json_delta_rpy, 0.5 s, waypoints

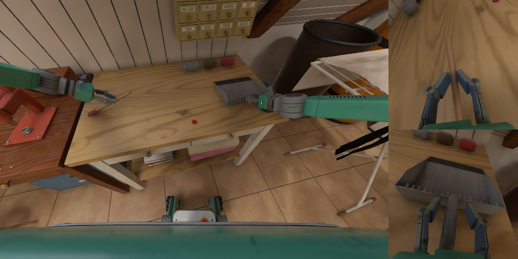R 619 -296 53, 81 21 -55, 25 -97 0, 50. L 594 392 65, 30 -69 -66, -93 -38 -3, 14. Base. Head 0 55. Camera 116 1 497, 57 0 -82, 0 -100 0

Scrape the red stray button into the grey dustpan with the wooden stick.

{"right": {"position": {"x": -0.6, "y": 0.3, "z": -12.1}, "rotation": {"roll": 0.0, "pitch": 0.0, "yaw": -0.5}}, "left": {"position": {"x": 0.0, "y": -0.1, "z": 0.1}, "grip": 0.01}, "base": {"forward": 0.0, "left": 0.1, "turn_left": 0.0}}
